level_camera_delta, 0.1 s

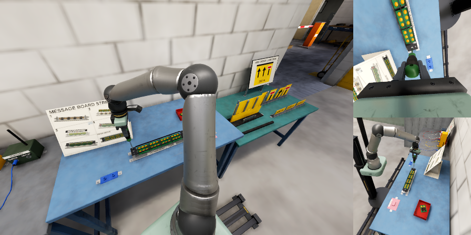R -265 490 450, -5 100 0, 24 1 -97, 31. Base. Camera 713, 0 66 75, 100 0 0

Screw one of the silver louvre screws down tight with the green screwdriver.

R500504500499559499491 B500500500
